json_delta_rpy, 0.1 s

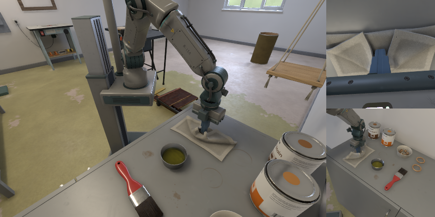R 412 -396 27, 0 0 -100, 74 -68 0, 0. Camera 263 -845 460, -4 81 -59, 100 4 -1

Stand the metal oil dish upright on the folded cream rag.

{"arm": {"position": {"x": -3.3, "y": -3.3, "z": 2.0}, "grip": 0.36}}
